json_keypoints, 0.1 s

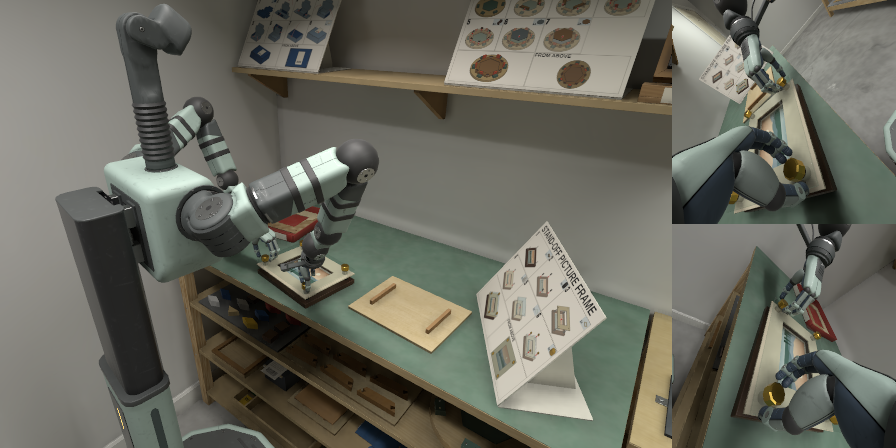R 365 -102 929, 0 0 -100, 48 88 0, 36, tips 13 15 104, 20 64 105, 5 63 105, -8 34 55. L 372 114 930, 0 1 -100, -38 92 1, 36, tips 13 -15 104, 20 -64 105, 5 -64 105, -8 -34 55. Base. Camera -276 -909 1617, 62 65 -43, 72 -69 -1
{"right": {"points": [364.6, -102.2, 1049.4, 351.1, -126.8, 929.4, 378.1, -77.4, 929.4], "thumb": [13.1, 14.7, 104.3], "index": [19.9, 63.7, 105.2], "middle": [5.3, 63.5, 105.0], "ring": [-8.3, 33.7, 55.3]}, "left": {"points": [372.0, 112.6, 1050.2, 361.0, 139.8, 930.5, 382.2, 88.2, 929.9], "thumb": [12.6, -15.2, 104.1], "index": [19.8, -63.5, 105.0], "middle": [5.4, -63.6, 105.5], "ring": [-8.2, -33.9, 55.5]}, "base": [0.0, 0.0, 0.000]}

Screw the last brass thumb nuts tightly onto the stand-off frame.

{"right": {"points": [364.6, -102.0, 1050.0, 363.4, -130.0, 930.0, 365.6, -73.9, 930.0], "thumb": [13.3, 14.2, 104.3], "middle": [5.3, 62.8, 105.0], "ring": [-8.3, 33.8, 55.7]}, "left": {"points": [371.6, 112.8, 1049.7, 350.7, 132.7, 929.9, 392.5, 95.5, 929.5], "thumb": [12.7, -15.1, 104.1], "middle": [5.4, -63.7, 105.5], "ring": [-8.2, -33.3, 55.2]}}
